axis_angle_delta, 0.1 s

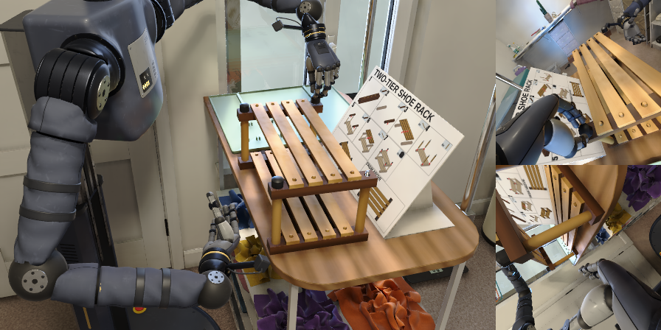R 290 -98 129, -30 77 56, 24 63 -74, 96, tips 15 -12 123, 21 106 124, 4 106 125, -13 107 122, -28 104 102. L 491 323 219, -1 1 -100, -46 89 1, 17, tips 15 -31 124, 24 -63 125, 6 -63 125, -10 -40 66, -21 -39 59. Base. Camera 461 -967 806, -11 83 -55, 99 12 -1

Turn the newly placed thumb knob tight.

right position: 0.0 0.0 0.0; thumb: 0.0 0.0 0.0; index: 0.0 0.0 0.0; middle: 0.0 0.0 0.0; ring: 0.0 0.0 0.0; little: 0.0 0.0 0.0
left position: 0.0 -0.1 0.0; rotation: -0.01 -0.03 1.00 19.5; gripper: 1.7; thumb: 0.0 0.0 0.0; middle: 0.0 0.0 0.0; ring: 0.0 0.0 0.0; little: 0.0 0.0 0.0
base: 0.0 0.0 0.0
